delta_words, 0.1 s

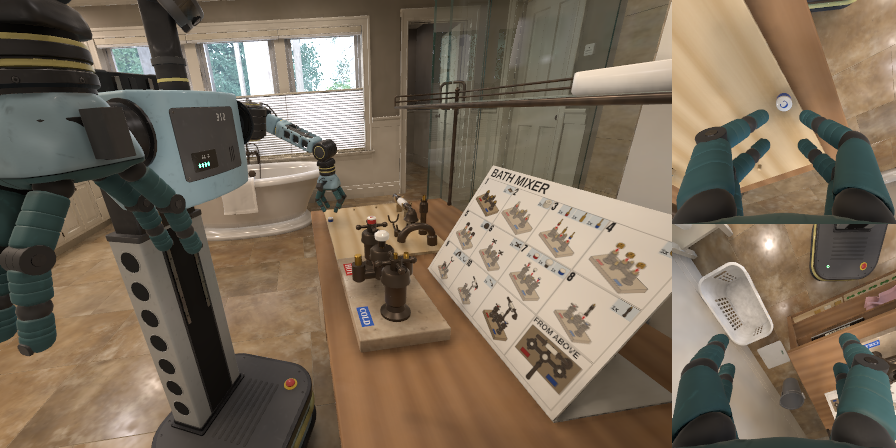R -188 112 213, 0 100 0, 29 0 96, 112, tips 19 -66 131, 19 66 131, -19 66 131, -19 -66 131. L -41 353 1104, 4 99 10, -92 0 38, 31, tips 18 24 131, 19 -24 131, -19 -24 131, -19 24 131. Base. Camera 416, -2 36 93, 100 7 0

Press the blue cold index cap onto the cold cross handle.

R right 0 L left 1 down 16 close 1t500500500i500500500m500500500r500500500 B500500500
